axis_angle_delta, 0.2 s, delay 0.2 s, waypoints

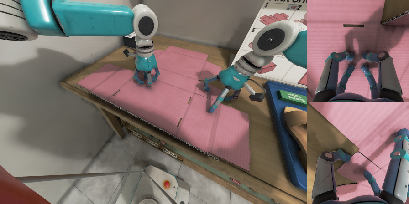R 495 -90 7, 3 22 -97, 12 97 22, 45, tips 0 -30 112, 96 0 109, 0 28 111, -96 0 108. L 463 188 12, 2 1 -100, 78 62 2, 31, tips 0 24 120, 21 0 120, 0 -21 119, -21 0 120. Base. Head 22 51. Camera 143 28 307, 58 24 -78, 38 -93 0

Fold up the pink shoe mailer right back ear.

right position: 0.2 0.3 0.9; rotation: 0.97 -0.13 0.21 3.6; gripper: 3.0; thumb: 0.0 0.7 -0.1; index: 0.0 0.0 0.0; middle: 0.0 0.1 0.0; ring: 0.1 0.0 0.1
left position: -0.4 -0.2 -1.7; rotation: -0.59 0.80 -0.09 1.5; gripper: 4.4; thumb: 0.0 0.5 0.3; index: 0.8 0.0 0.3; middle: 0.0 -0.8 0.3; ring: -0.8 0.0 0.3
base: -0.1 0.0 0.0
head: -0.2 0.0
